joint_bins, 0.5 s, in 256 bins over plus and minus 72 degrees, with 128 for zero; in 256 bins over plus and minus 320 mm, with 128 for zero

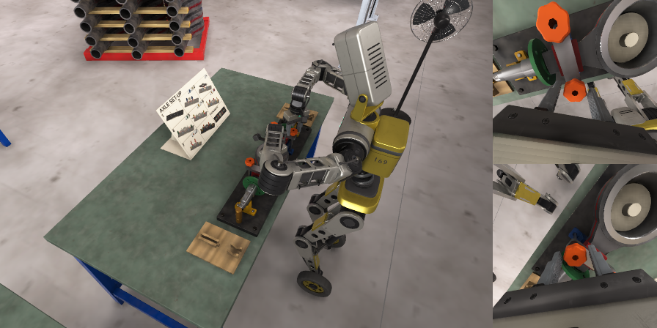R joints 85 34 -81 126 -90 97 -50, 317 -84 991, 0 0 -100, 61 79 0, 50. L joints 122 53 -121 133 -79 74 45, 319 186 991, 0 -1 -100, -48 -88 1, 50. Torso joints 427. Base. Camera 56 985 1933, 29 -61 -74, -90 -44 1

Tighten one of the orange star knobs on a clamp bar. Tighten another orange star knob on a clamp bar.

129 129 127 128 129 127 31 116 134 125 122 128 131 124 221 116 127 128 128 128
